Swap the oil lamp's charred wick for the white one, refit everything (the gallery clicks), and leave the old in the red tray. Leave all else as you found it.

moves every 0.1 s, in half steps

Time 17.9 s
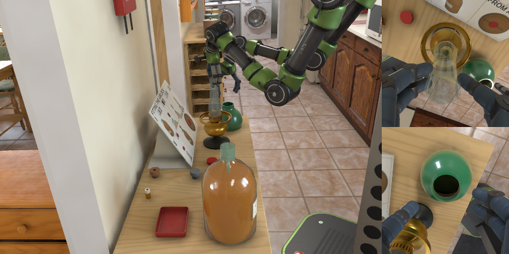C525 R537644656499600500595501531070t500456645i512543646m488543646e632603625 L518618609500600500471500596031t500524645i512476646m488475647e578608544

R504424498 Lt500488496i500510497m500511497
R502456499
hold
hold
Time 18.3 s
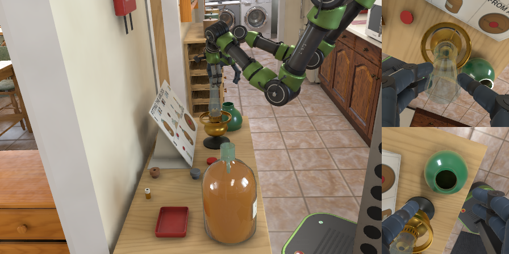C525 R537634656499600500595501531070t500456645i512543646m488543646e630601625 L518618609500600500471500596031t500523645i512476646m488476647e578608544

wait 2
R504498498
R503498496t500504500i500496500m500496500 L502496499
R495500482t500512500i500488500m500488500 L502484499
R487506462t500512500i500488500m500488500 L502464499
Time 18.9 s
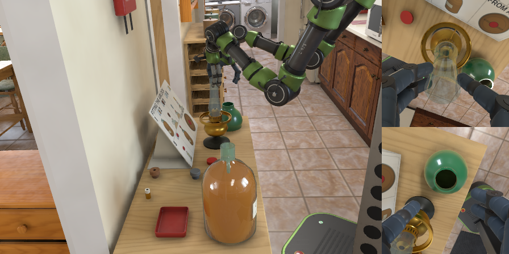C525 R537634655499600500595501531062t500460645i512539646m488539646e630601625 L518618609500600500471500596031t500523645i512476646m488476647e578608544

R474510433500498500500t500502500i500499500m500499500 L502432499
R466514409t500506499i500495500m500495500 L501406497
R459516391t500501500i500499500m500499500 L494396485
R455518384500498500500t500507499i500495499m500495499 L484408470500498500500
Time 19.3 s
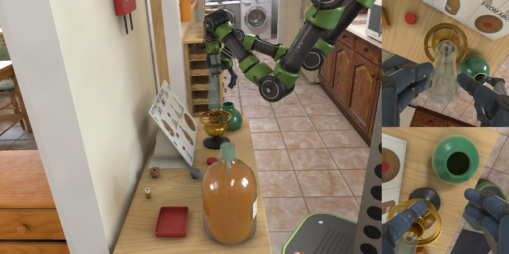C525 R531636642499600500595501532048t500468645i512532646m488532646e628601620 L518605609500600500471500596031t500523645i512476646m488476647e573605548

R454520382t500502500i500497500m500497500 L470448443500496500500
R454518382500498500500t500504500i500497500m500497500 L456492421500494500500
R457518383t500499501i500499501m500499501 L448536405500492500500
R459516391 L444566403500492500500
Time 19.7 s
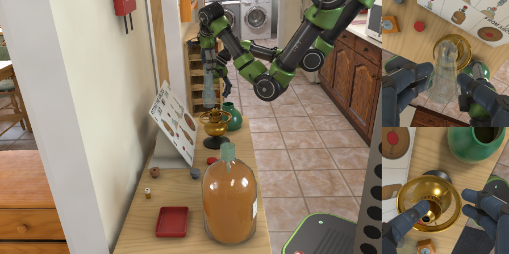C525 R523640623500600500595500532042t500471645i512529646m488529646e624600613 L511600598500600500468500595031t500523645i512476646m488476647e569604545

R467514411500498500500 L449590412
R477510435 L457606423498494501500
R489504465 L469620442
L480630458
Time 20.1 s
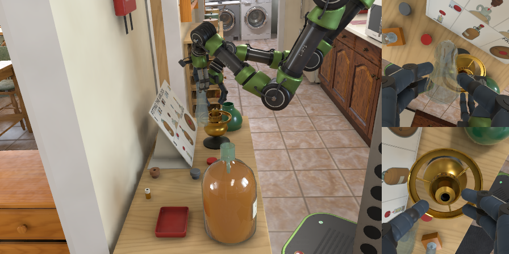C525 R518642610500600501594499533043t500469646i512529647m488530647e620598608 L503617584500600500465500594031t500523645i512476646m488476647e574609535

R503498496 L490638476
L495638487501498502500
L502628495
L503608496
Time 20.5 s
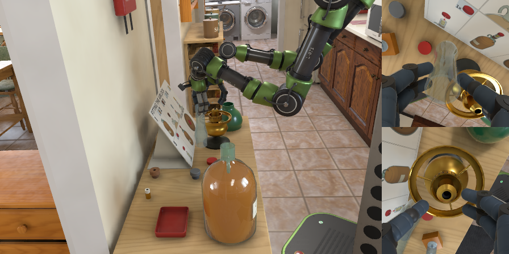C525 R518642610500600500594500533043t500469646i512529647m488530647e620598608 L501638581500600500464500593031t500523645i512476646m488476647e582612530

L504578498
L503550501
L503524501
hold
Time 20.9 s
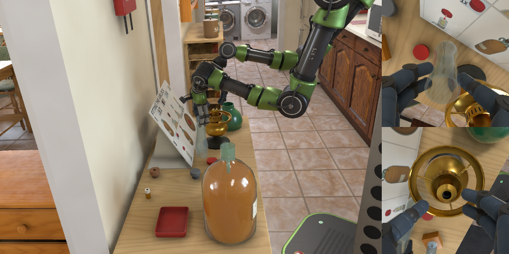C525 R518642609500600500594500533043t500469646i512529647m488530647e620598608 L501651581500600500464500593031t500523645i512476646m488476647e585613528

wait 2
Lt500494499i500505499m500506499
Lt500501500i500501500m500501500
Lt500501500i500498500m500498500
Lt500502500i500497500m500497500
Lt500503500i500496500m500496500
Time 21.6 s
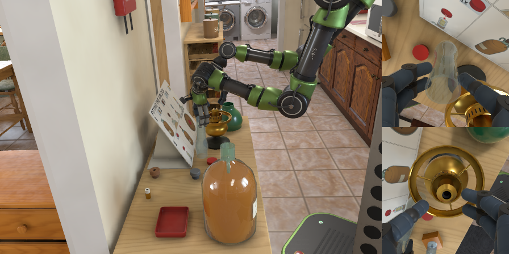C525 R518642610500600500594500533043t500469646i512529647m488530647e620598608 L501652581500600500464500593035t500526645i512474646m488474647e585613528

Lt500507500i500493500m500493500
Li500495500m500495500
hold
Lt500502500
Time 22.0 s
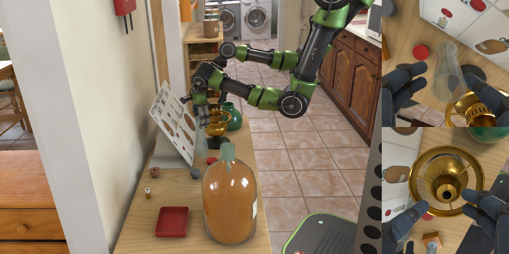C525 R518642610500600500594500533043t500469646i512529647m488530647e620598608 L501652581500600500464500593048t500533645i512468647m488468647e585613528

Li500499500
L503486501t500509500i500492500m500492500
L503466501t500517500i500483500m500484500
L504442500t500523500i500477500m500477500
L507422501501502502500t500526500i500474500m500474500
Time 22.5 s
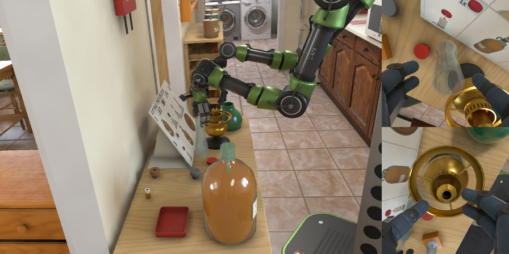C525 R518642610500600500594500533043t500469646i512529647m488530647e620598608 L501648581500600500464499593078t500548646i512453647m488454647e584613529

L519428501504504507500t500523500i500477499m500476499
L534454505509508513500i500485499m500485499
L553490506516512521500
L568516509521516527500
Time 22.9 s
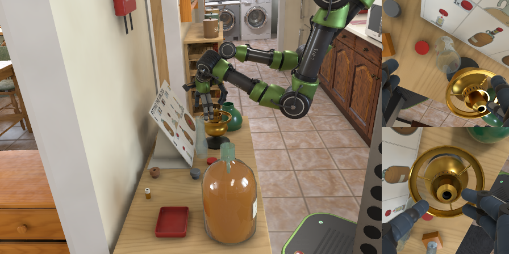C525 R518642610500600500594500533043t500469646i512529647m488530647e620598608 L505639582493600505467493594123t500571646i512431646m488431647e588614527

L575530510524520533500i500499500
L578536511523522535500
L574536511522522538500
L570536513520520539500
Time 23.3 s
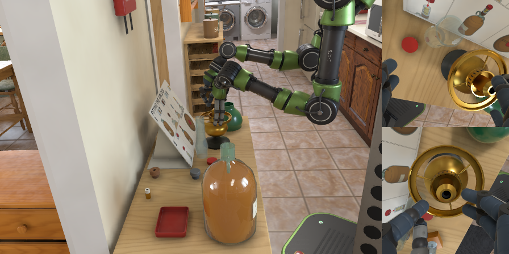C525 R518642609500600500594500533043t500469646i512529647m488530647e620598608 L517644584476595520482476595125t500571645i512430646m488430647e609616517

L566536513519520540500
L564538514517520541500
L557538513515520542500
L553536515513522543500
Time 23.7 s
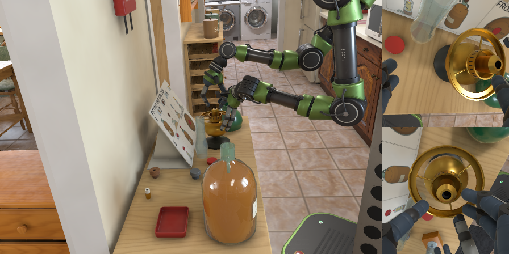C525 R518642610500600500594500533043t500469646i512529647m488530647e620598608 L527650586458585533500464593125t500571645i512430646m488430647e625614507

L546534514511520542500
L542534516507520544500
L538534516505518545500
L533534516504518546500
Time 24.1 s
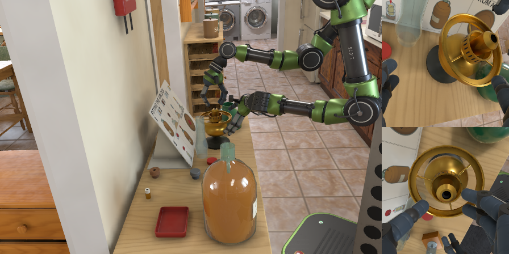C525 R518642610500600500594500533043t500469646i512529647m488530647e620598608 L534656589443570542520462590125t500571645i512430646m488430647e632611500

L527530517502518546500
L521530518499518546500
L516528518497516547500
L513528520496516547500
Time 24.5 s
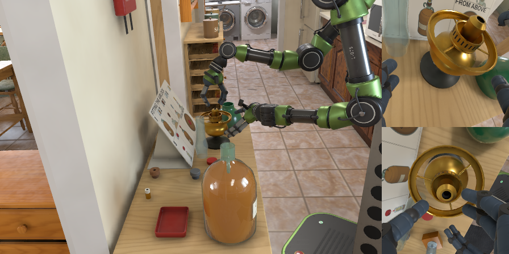C525 R518642610500600500594500533043t500469646i512529647m488530647e620598608 L537661592431554549538469587125t500571645i512430646m488430647e632610497

L508526520496514547500
L504524520493512547500
L500522521493512547500
L497522520490510546500
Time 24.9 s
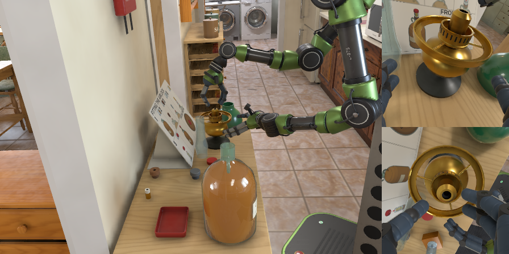C525 R518642610500600500594500533043t500469646i512529647m488530647e620598608 L538665596423536553551484585125t500571645i512430646m488430647e628611497

L496518518490508541500
L497514515493506533500
L498510510495504521500
hold
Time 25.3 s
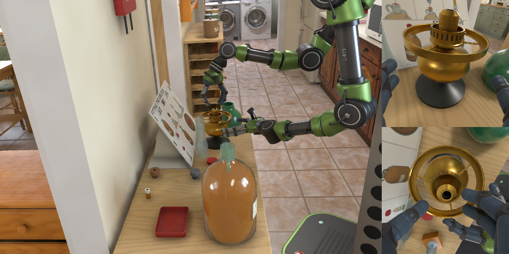C525 R518642610500600500594500533043t500469646i512529647m488530647e620598608 L536668599419522555556499583125t500571645i512430646m488430647e625613500

L501500502498502505500
hold
hold
L503498501500500500500
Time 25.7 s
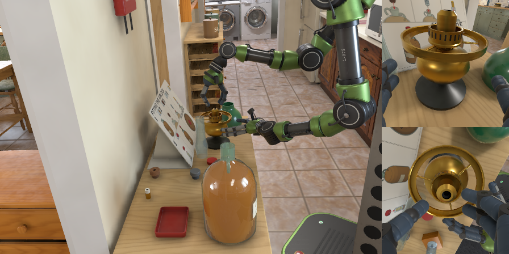C525 R518642610500600500594500533043t500469646i512529647m488530647e620598608 L536668599419521555557501582125t500571645i512430646m488430647e624613501

L499500503
L486502512
R503502501 L467508524
R501520502500502500500 L442514540502500499500
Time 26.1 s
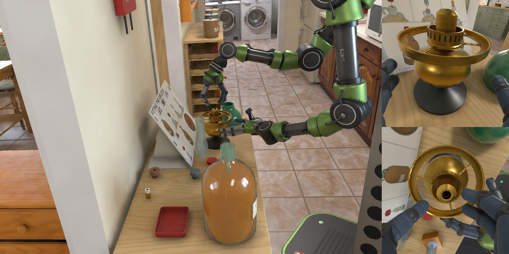C525 R518642610500600500594500533043t500469646i512529647m488530647e620598608 L533669601419521555556500583125t500571645i512430646m488430647e623614503

R501542502 L425520551
R501554502 L427518550
R503554501 L444512540
R504536500 L469506523
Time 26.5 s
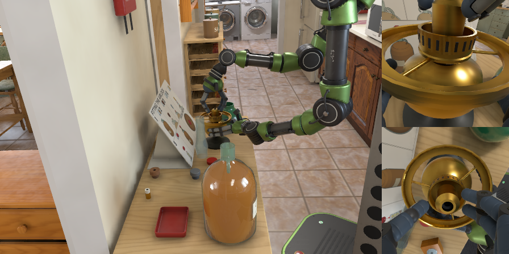C525 R518651610501600500595499532043t500469646i512529647m488529647e621598608 L521672609419521555556500583125t500571645i512430646m488430647e613616513

R504518500
hold
Rt500505500i500495500m500495500 Lt500496500i500505500m500504500
Rt500513500i500487500m500487500 Lt500488500i500513500m500512500
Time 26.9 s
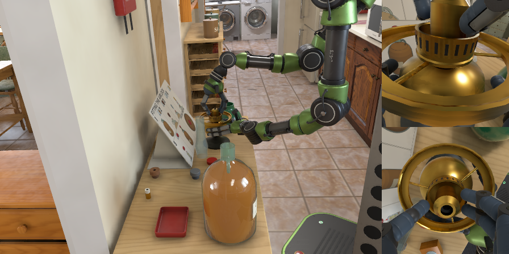C525 R518652610500600500595500532038t500472646i512527647m488527647e621598608 L521672609419521555556500583119t500569646i512433647m488433647e611616514

Rt500513500i500487500m500487500 Lt500488500i500512500m500512500
Ri500491500 Lt500489500i500512500m500499500
Rt500508496i500493497m500493497 Lt500489499i500499500
Rt500521489i500482492m500482492 L504498503t500494501i500507501m500510502
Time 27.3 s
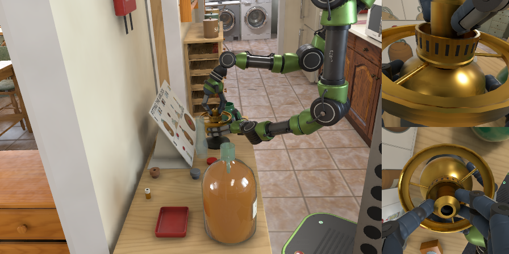C525 R518652610500600500595500532025t500479646i512521648m488521648e621598608 L520672609419521555556500583105t500558645i512439646m488434646e611616514

Rt500533480i500473486m500473486 Lt500479501i500521502m500526502
Rm500474488 Lt500465498i500535500m500537501
Rt500533482i500472488m500473488 Lt500460496i500536499m500538500
Ri500472488 Lt500458495i500536498m500539499
hold
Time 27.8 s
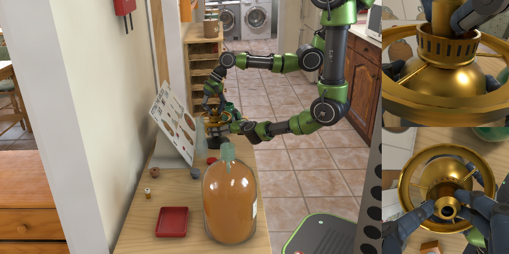C525 R518653610501600500595499532022t500481644i512520646m488520646e621598608 L520672609419521555556499583100t500557645i512442647m488437646e611616514

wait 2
R504486498
R504478498
R502470499
R504468498
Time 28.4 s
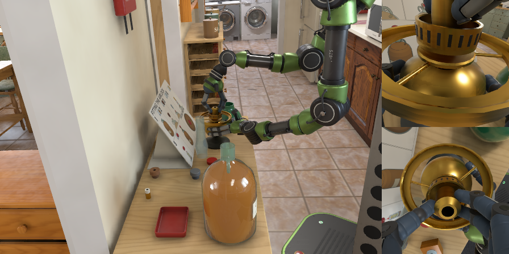C525 R518650610500600500595500532022t500481644i512520646m488520646e621598608 L520672610419521555556499583100t500557645i512442647m488437646e611616515

R502454499
R503444501
R503440501
R504446503
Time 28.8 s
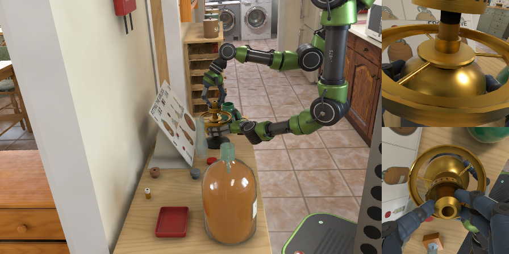C525 R518644610500600500595500532022t500481644i512520646m488520646e620598608 L520672610419521555556499583100t500557645i512442647m488437646e611616515

R503464501
R503480501
hold
hold
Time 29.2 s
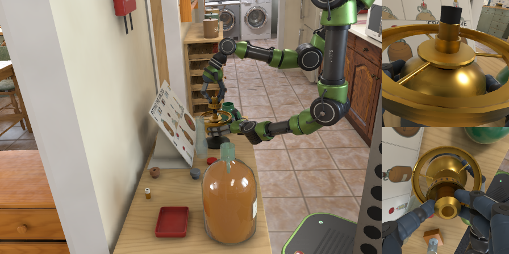C525 R518638610500600500595500532022t500481644i512520646m488520646e620597608 L520672610419521555556499583100t500557645i512442647m488437646e611616515

hold
R492496520t500530485i500474489m500474489 Lt500468498i500527500m500529501
R480496544t500525489i500477491m500478491 Lt500489501i500509501m500510502
R463494576498500501500t500522491i500480493m500480493 Lt500501500i500499500m500499500
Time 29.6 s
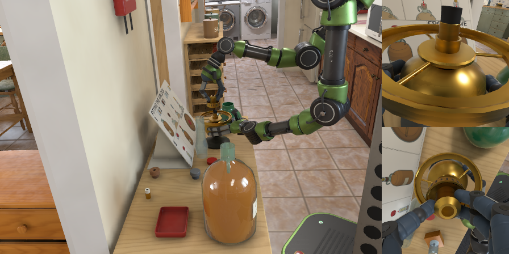C525 R516638614500600500595500533022t500481644i512520646m488520646e618596610 L520672610419521555556499583102t500558645i512441646m488437646e611616515

R451494600t500520492i500482493m500482493 Lt500502500i500498500m500498500
R441492617t500518493i500483494m500483494 Lt500503500i500497500m500497500
R441492617t500517494i500484494m500484494 Lt500503500i500496500m500496500
R452492598t500516494m500485494 Lt500512500i500490500m500491500
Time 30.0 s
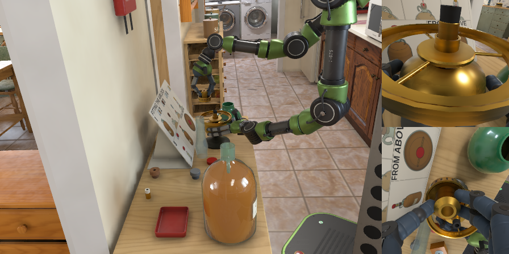C525 R506637632501600499595500533023t500480645i512520646m488520646e608586618 L521672610419521555556500583111t500562645i512437646m488432646e611616515

R466494572i500485495m500486495 L505498497t500510500i500493500m500495500
R482494543t500516494i500486495 L520494487t500506500m500500501
R494496519t500515495 L538488473m500504500
L565482457m500503500
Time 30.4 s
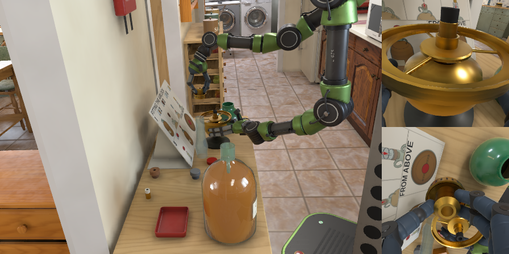C525 R502637639500600499595500533023t500480645i512520646m488520646e603578623 L523672608419521555556500583124t500571645i512431646m488429647e613616512

L583476443500500500500
Rm500487496 L585474442501500497500
Rt500515495 L572474451503500492500t500495500i500505500m500505500
L546474467504498482500t500487500i500513500m500513500
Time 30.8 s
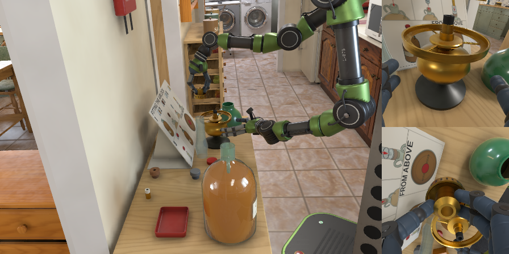C525 R503637639500600499595500533024t500480645i512520646m488520646e603578623 L537668598420523555557498582117t500567645i512434647m488434646e624613501

L524474481507498474500t500487500i500512500m500513500
L508472489508496464500t500488500i500512500m500512500
L501470493508496460500t500488500i500512500m500512500
L497466495508494455500t500487500i500512500m500513500
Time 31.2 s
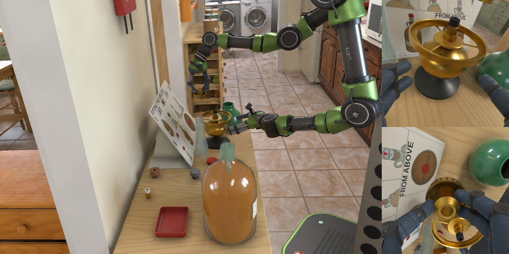C525 R502637640500600499595500533024t500480645i512520646m488520646e603578623 L538664596424535555554485583088t500553645i512448647m488448646e629611497

L495466496507492453500t500488500i500512500m500512500
L495468498505492454500t500488500i500512500m500512500
L493470499504490453500t500488500i500512500m500512500
L490470503503488453500t500488500i500512500m500512500
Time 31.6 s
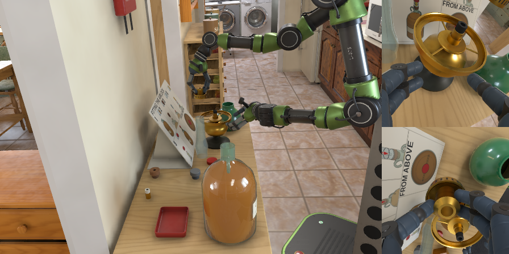C525 R502637639500600499595500533024t500480645i512520646m488520646e603578623 L537659596435554553542467585055t500536645i512464647m488465646e631611498

L488470504501486454500t500488500i500512500m500512500
L486470507497486456500t500490500i500512500m500511500
L485470510495486455500t500496499i500503499m500503499
L482470514492484455500t500498500i500502500m500502500
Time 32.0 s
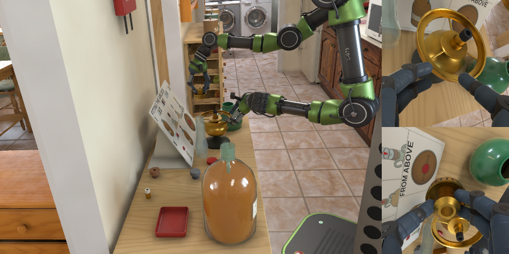C525 R502637639500600499595500533024t500480645i512520646m488520646e603578623 L535654597447570547526460588034t500526645i512474646m488475646e628612501

L481474515490482455500t500497500i500503500m500502500
L477474517488482456500t500491498i500508499m500507499
L476476519487480457500t500499500i500501500m500501500
L474476520483480459500t500494498i500505499m500505499
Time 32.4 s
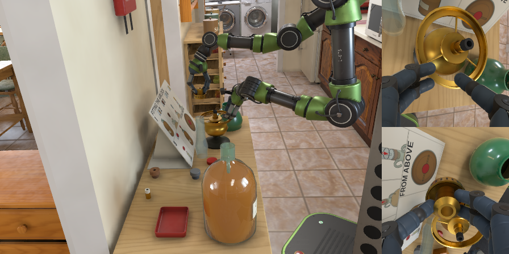C525 R502637639500600499595500533024t500480645i512520646m488520646e603578623 L531651600462584537507462592026t500521644i512479646m488478646e620615508

L474476523481480460500t500503501i500498501m500499501
L470478525481480463500
L469480527478480462500
L468480530474480464500i500499500
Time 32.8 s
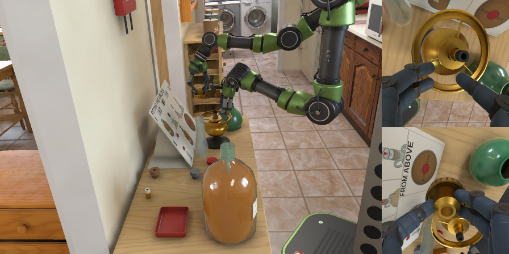C525 R502637639500600500595500533024t500480645i512520646m488520646e603578623 L526648604478595523489474596028t500523645i512478647m488478647e607616518

L467480531473480467500
L468482533473480469500
L468484530474482471500
L474486527476486476500
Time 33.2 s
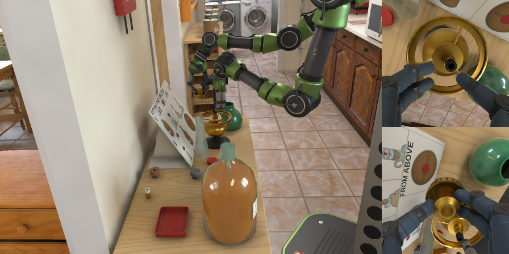C525 R502637640500600500595500533024t500480645i512520646m488520646e603578623 L521645609494600506475492597029t500523645i512477647m488478647e592614531

L481488519482490482500
L490492512490494489500
hold
hold
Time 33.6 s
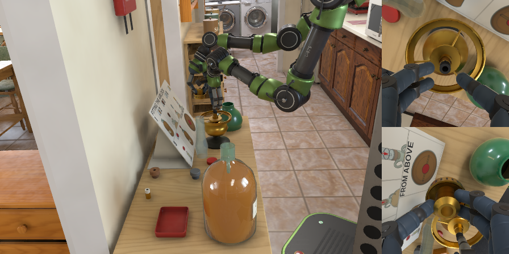C525 R502637640500600499595500533024t500480645i512520646m488520646e603578623 L519644610501600500471500596029t500523645i512477647m488478647e585612537

hold
hold
L501522502501498502500
L501544502
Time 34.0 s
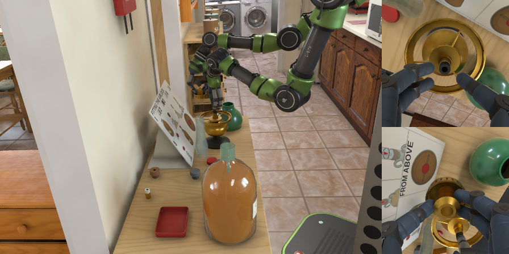C525 R502637639500600499595500533024t500480645i512520646m488520646e603578623 L518645610501600500471500596029t500523645i512477647m488478647e585612537

L503560501499498503500
L503556501
L504540500
hold
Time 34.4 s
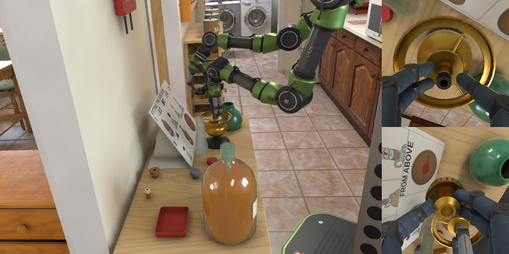C525 R502637639500600499595500533024t500480645i512520646m488520646e603578623 L518655611500600500470500595029t500523645i512477647m488478647e587612536

hold
L502500499t500497500i500504500m500504500
Lt500496500i500505500m500505500
Lt500496500i500505500m500505500
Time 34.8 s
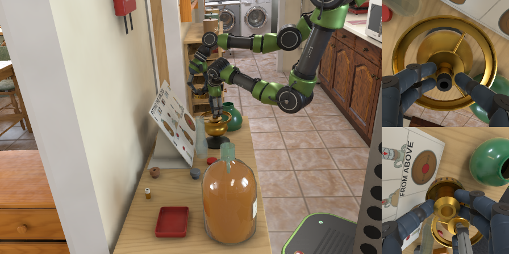C525 R502637639500600499595500533024t500480645i512520646m488520646e603578623 L518655611499600500470500595022t500520645i512481647m488481647e587613536

Lt500496500i500505500m500505500
Lt500496500i500505500m500505500
Lt500496500i500505500m500505500
Lt500496500i500505500m500505500
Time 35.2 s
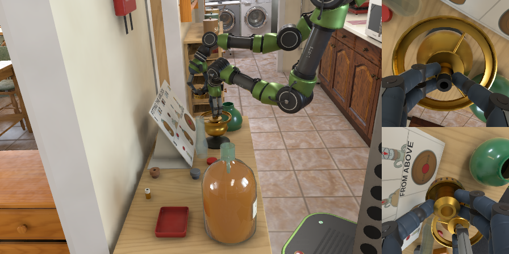C525 R502637639500600499595500533024t500480645i512520646m488520646e603578623 L518655611499600500470500595013t500516645i512486647m488487647e587613536

Lt500501500i500505500m500501500
Lt500498499i500502499m500503499
Lt500493497i500504497m500506497
Lt500491497i500505497
Lt500493498
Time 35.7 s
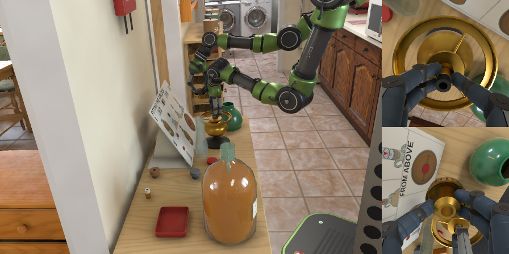C525 R502637639500600499595500533024t500480645i512520646m488520646e603578623 L518655610500600500470500595011t500515645i512487646m488487647e587613536

Lm500507497
Li500506498
Lt500494498
Lm500508497
hold
L503490501i500507498
L503476501
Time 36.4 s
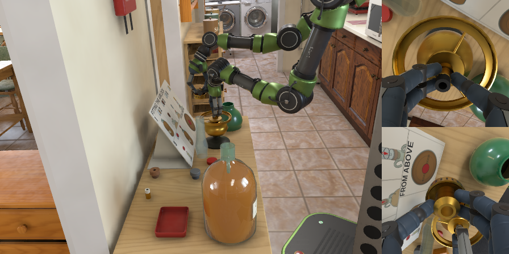C525 R502637639500600499595500533024t500480645i512520646m488520646e603578623 L518655610500600500470500595011t500514645i512487646m488487647e587613536

L501452497t500493498
L498426492500498500500t500493497m500508497
L493408474500492500500t500492497
L484402448498482501500
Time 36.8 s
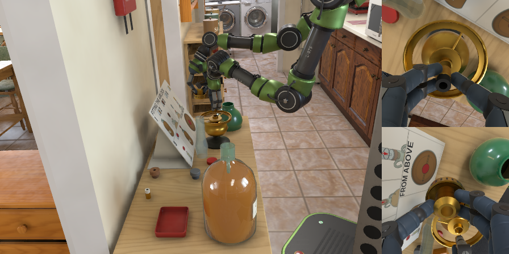C525 R502637640500600499595500533024t500480645i512520646m488520646e603578623 L518645609499600500469500595010t500514645i512488646m488487647e586612537

L473418419496472502500i500507497
L465446394495464503500t500492497m500509497
L459474379493460504500
L456492374493460504500
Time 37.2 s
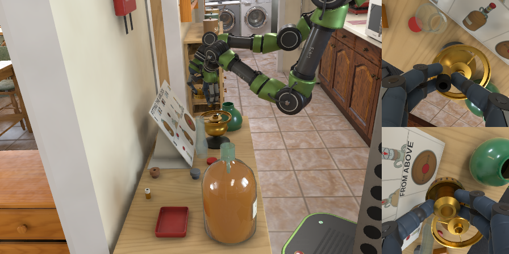C525 R502637639500600499595500533024t500480645i512520646m488520646e603578623 L512635594498600498452501588010t500514645i512488646m488488647e586613533

L456500372494460505500
L456508372494460505500
Rt500514496i500487496m500486495 L455512372494462505500
L455518372493464504500
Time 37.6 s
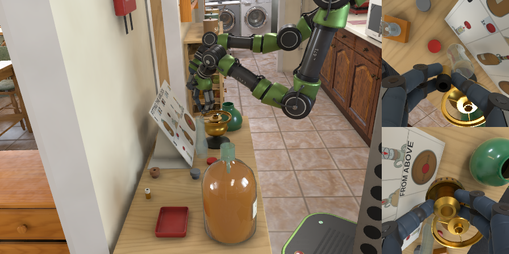C525 R502637639500600499595500533024t500479645i512520646m488520646e603578623 L504636572497600494433502575010t500514645i512488646m488488647e589614527

L455520372493466504500
L458526373493466504500
L458530373494468505500
L457534376496470505500
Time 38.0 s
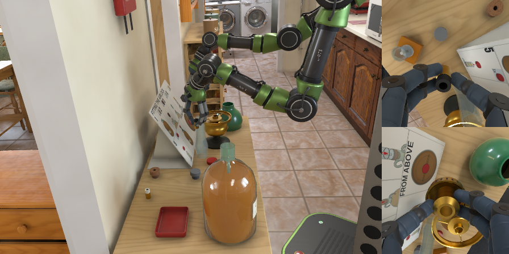C525 R502637639500600499595500533024t500479646i512519646m488520646e603578623 L496640551496600491420503560010t500514645i512488646m488488647e590615523

L458538377496472505500
L457542380496474505500
L457548380494476505500
L458550382494478505500
